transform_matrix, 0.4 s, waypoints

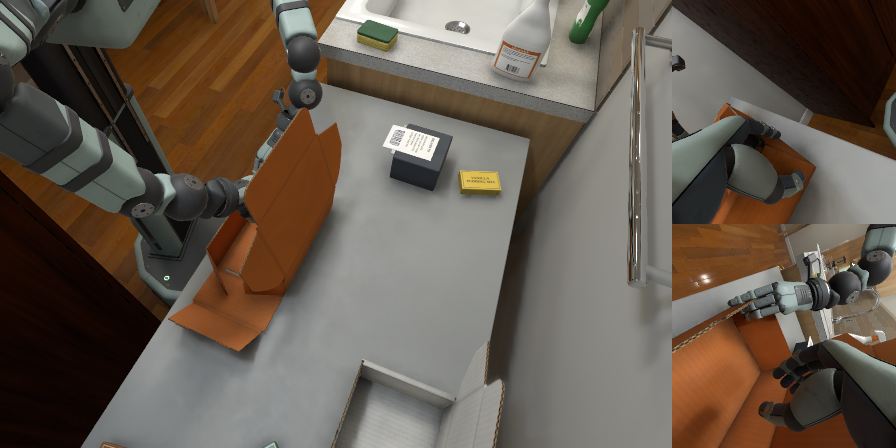R 402 -299 120, 35 -1 -94, 30 95 10, 27, tips 11 19 104, 18 59 106, 4 58 105, -11 59 102. L 372 -140 42, -4 -6 -100, 56 82 -7, 40, tips 12 -26 103, 13 -92 102, 2 -65 109, -11 -61 100. Base. Camera 593 -722 773, -7 53 -84, 99 13 0
right matrix: -0.885 0.303 0.354 0.402 0.319 0.948 -0.011 -0.299 -0.339 0.103 -0.935 0.120; gripper: 0.027; thumb: 0.011 0.019 0.104; index: 0.018 0.059 0.106; middle: 0.004 0.058 0.105; ring: -0.011 0.059 0.102
left matrix: -0.827 0.561 -0.044 0.372 0.563 0.825 -0.059 -0.140 0.003 -0.073 -0.997 0.042; gripper: 0.040; thumb: 0.012 -0.026 0.103; index: 0.013 -0.092 0.102; middle: 0.002 -0.065 0.109; ring: -0.011 -0.061 0.100
base: 0.000 0.000 0.000

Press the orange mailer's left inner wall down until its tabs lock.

right matrix: -0.925 0.107 0.364 0.383 0.064 0.989 -0.130 -0.366 -0.374 -0.097 -0.922 0.117; thumb: 0.012 0.020 0.105; middle: 0.004 0.059 0.105
left matrix: -0.827 0.561 -0.045 0.372 0.563 0.825 -0.057 -0.140 0.005 -0.072 -0.997 0.042; gripper: 0.039; index: 0.012 -0.091 0.103; middle: 0.002 -0.064 0.109; ring: -0.011 -0.062 0.100
